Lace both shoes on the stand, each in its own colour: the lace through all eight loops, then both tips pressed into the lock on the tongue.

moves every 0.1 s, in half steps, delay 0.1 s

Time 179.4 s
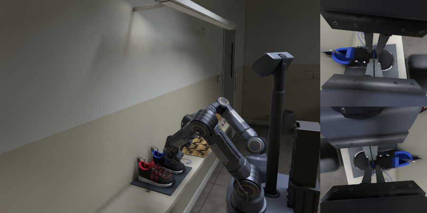C513 R519650561466594509417466545012e600585607 L515655556508572569583534455002e543567460

R499508503 L500498500504502498500
R500510504
R501508506
hold
L502500499
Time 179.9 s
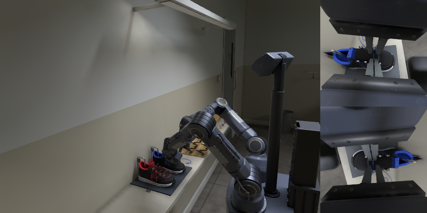C513 R518652562468594513417466545012e596585604 L514654556510569571583534455002e540569458

hold
R502500499500500500488
hold
R502498499
Re498508505
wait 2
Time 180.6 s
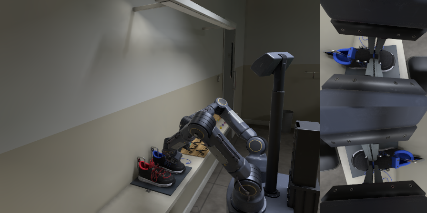C513 R518652562468594513417466545004e596585605 L514654556510569571583534455002e540569458

L502500499500500500510
hold
hold
hold
L500498496
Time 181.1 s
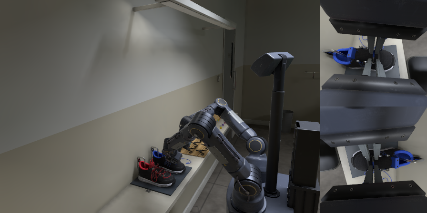C513 R518652562468594513417466545004e596586605 L514655556510569571583534455012e540569458

R502500499 L496500491
R503502501 L493502483
R502506504 L489504481
R501510506 L487508480
R501514508 L488510481
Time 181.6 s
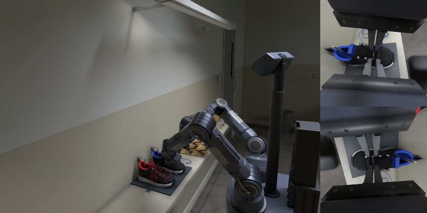C513 R518652563468594513417466545004e596586605 L512655553510570571583534455012e540569456

R502514510 L489508485
R501510508 L494504492
R502506504 L498502496
hold
hold
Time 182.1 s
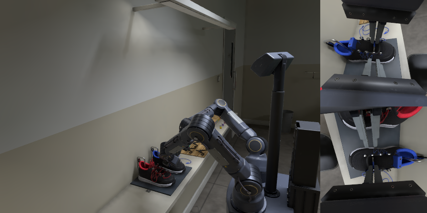C513 R518656565468594513417466545004e596587606 L509657550510569571583534455012e539571455

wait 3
R503498501 L503498501
hold
R503498501
hold
hold
R501502497 L502504504
R498506496 L503510507
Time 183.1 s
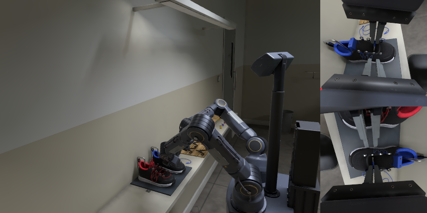C513 R518656565468594513417466545004e597587607 L510657550510569571583534455012e539570455

R495508493 L503512512
R493506490 L503512512
R492504486 L503508512
R491504484 L505506511
R491504484 L506504508
